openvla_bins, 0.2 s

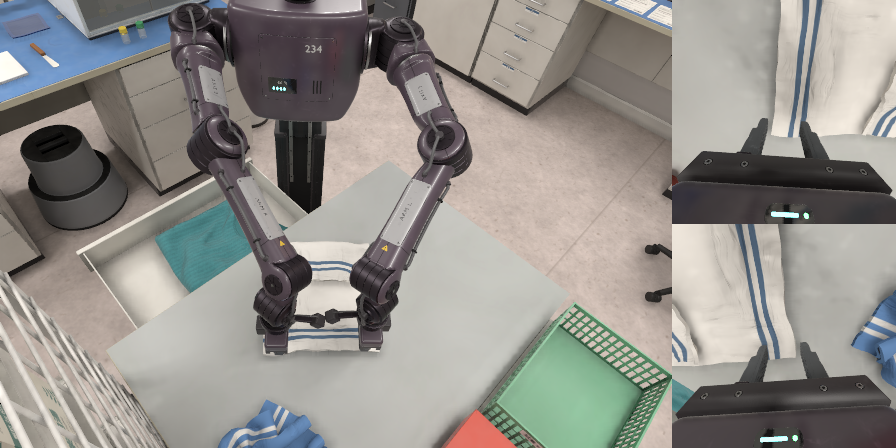R -132 271 1006, -7 55 83, 1 83 -55, 46. L 67 269 1026, -7 55 83, -1 -83 55, 45. Base. Camera 1816, 7 -61 -79

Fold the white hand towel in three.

127 132 133 128 128 128 107 128 132 133 128 128 128 105 128 128 128
